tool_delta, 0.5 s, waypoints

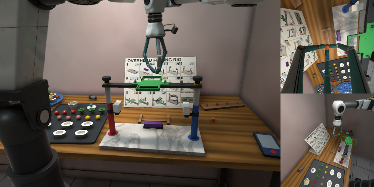R 63 195 796, 1 100 1, -77 1 -64, 12, tips 0 -15 198, 12 7 199, -8 4 199. Base. Camera 1253, -2 35 93, 100 5 0

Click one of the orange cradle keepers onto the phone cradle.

R526623451499500548488t500509497i487491494m513493495 B500500500
